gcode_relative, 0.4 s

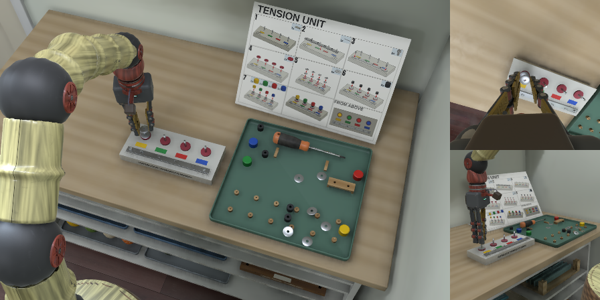R 544 289 80, 0 0 -100, 65 -76 0, 24. Camera 35 -401 1153, 44 35 -83, 60 -80 -3

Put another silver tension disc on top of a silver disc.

G91 G1 X-0.8 Y1.2 Z-9.3 A0.0 B0.0 C0.0 S23.3
